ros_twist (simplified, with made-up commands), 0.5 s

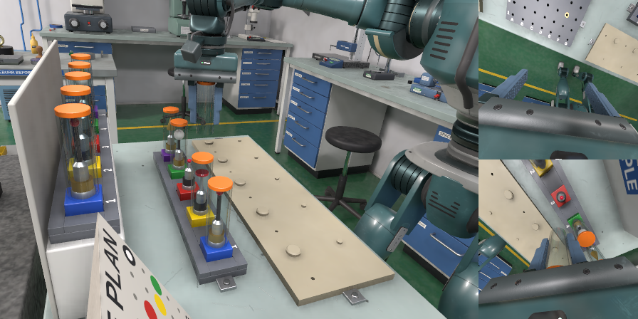R 518 -259 1008, -1 0 -100, 87 -50 -1, 34. L 370 250 1159, 0 0 -100, 0 -100 0, 110. Base. Camera 794 304 1213, -49 -76 -42, -86 51 8

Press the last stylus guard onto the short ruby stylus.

right_twist: {linear: {x: 0.091, y: 0.080, z: -0.036}, angular: {x: 0.00, y: 0.00, z: 0.02}}
right_gripper: {position: 0.030}
left_twist: {linear: {x: 0.000, y: 0.000, z: 0.000}, angular: {x: 0.00, y: 0.00, z: 0.00}}
left_gripper: {position: 0.110}
cmd_vel: {linear: {x: 0.000, y: 0.000}, angular: {z: 0.000}}
